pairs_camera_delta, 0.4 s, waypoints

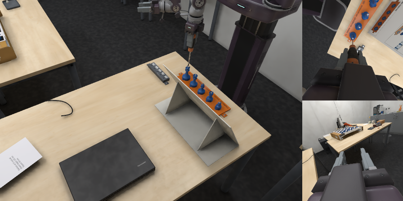R -68 -581 1441, -99 -1 13, 9 -74 67, 50. L 208 -298 1187, 0 67 74, -59 60 -54, 30. Base. Camera 942, 0 -67 -75

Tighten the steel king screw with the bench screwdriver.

L: position x=-1 y=+5 z=+5 rotation rx=-0.1 ry=+12.5 rz=+13.8 grip=-2 | base forward=+0 left=+0 turn_left=+0.0
